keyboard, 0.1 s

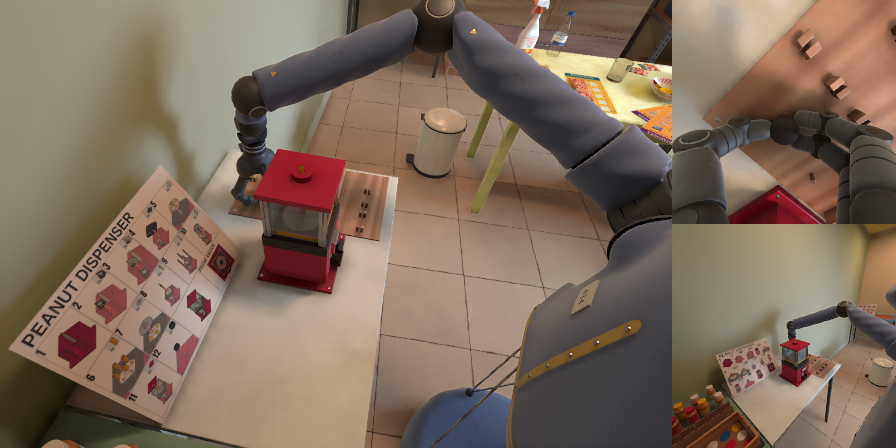R -182 782 805, 0 100 0, 83 0 56, 22, tips 0 -25 158, 15 21 160, -15 19 160. Base. Camera 788, 4 74 67, 100 -5 0

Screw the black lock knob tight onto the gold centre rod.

> d1 r13 s2 q2 x15 index 0 -1 0
